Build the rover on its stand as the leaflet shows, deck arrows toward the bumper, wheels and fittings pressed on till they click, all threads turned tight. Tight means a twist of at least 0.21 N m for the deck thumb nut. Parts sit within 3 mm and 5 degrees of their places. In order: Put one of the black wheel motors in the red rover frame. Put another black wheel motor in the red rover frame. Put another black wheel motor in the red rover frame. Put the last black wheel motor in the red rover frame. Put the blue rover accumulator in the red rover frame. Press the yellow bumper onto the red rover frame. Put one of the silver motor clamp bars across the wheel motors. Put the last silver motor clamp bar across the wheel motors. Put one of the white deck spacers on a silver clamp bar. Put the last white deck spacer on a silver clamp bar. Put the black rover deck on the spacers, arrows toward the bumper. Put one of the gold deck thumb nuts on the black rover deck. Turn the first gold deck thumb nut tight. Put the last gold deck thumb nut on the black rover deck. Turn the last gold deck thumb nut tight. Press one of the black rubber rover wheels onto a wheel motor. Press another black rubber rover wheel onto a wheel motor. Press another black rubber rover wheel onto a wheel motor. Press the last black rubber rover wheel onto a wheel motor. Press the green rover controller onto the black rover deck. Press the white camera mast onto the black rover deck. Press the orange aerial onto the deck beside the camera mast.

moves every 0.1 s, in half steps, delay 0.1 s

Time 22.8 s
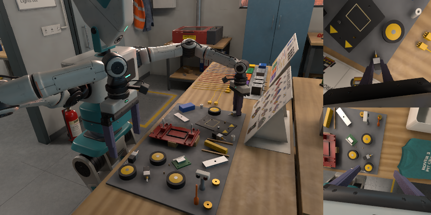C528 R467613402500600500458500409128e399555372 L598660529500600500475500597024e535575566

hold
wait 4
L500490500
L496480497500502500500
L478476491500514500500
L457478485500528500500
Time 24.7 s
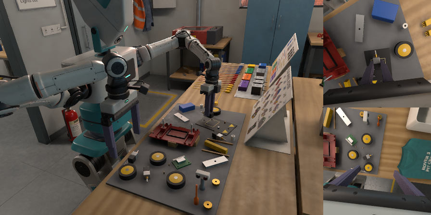C528 R467613402500600500458500409128e399555372 L551650511495600496574507567024e529564582

L407488467498562505500e505494487
L407488467496562506500e507492477
L407488467498562505500e508488465
L407488467500560504500e510488460
L408488469500560504500e510490451
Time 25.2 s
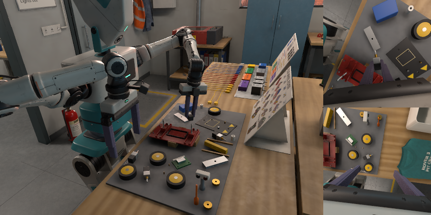C528 R467613402500600500458500409128e399555372 L525647502489599499598511514024e531561574

L408488469499560507500e509490445
L413488471499558507500
L424492474500550504500
L448504483500534504500
L472514491499518503500
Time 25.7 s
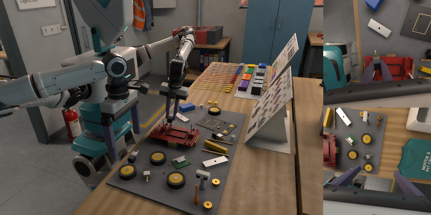C528 R467613402500600500458500409128e399555372 L502645494486599506592515463024e533559559

L489510496
L497502499500502500500
L500500500
hold
hold
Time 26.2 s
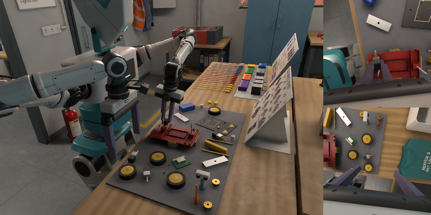C528 R467613402500600500458500409128e399555372 L500647493486599506589516458024e533560557

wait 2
L502506499
L504514500
L503514496
L499510494
L497510495
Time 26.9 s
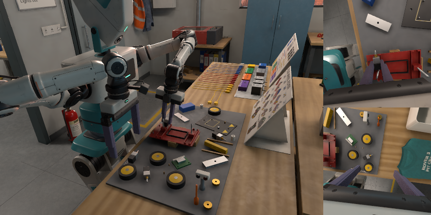C528 R467613402500600500458500409128e399555372 L500649493486599506590516458024e533562556

L499510498
L504508498499500498500
L505504497498500496500
L504504498496500491500e496488495
L500506500492500484500
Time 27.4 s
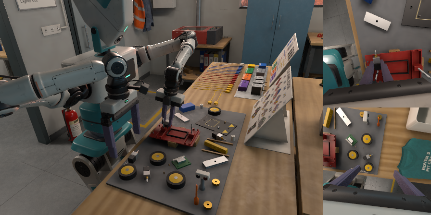C528 R467613402500600500458500409128e399555372 L501651492488599506590514458024e533561555

L499512503491500482500
L497512504493500486500
L496508502497500493500
hold
hold
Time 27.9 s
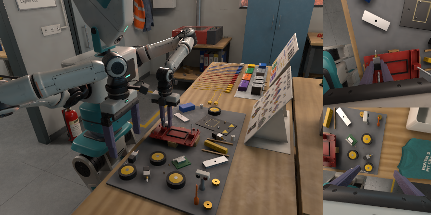C528 R467613402500600500458500409128e399555372 L500654493500600500591500458024e533559554

L498502501500500500513
hold
hold
hold
hold
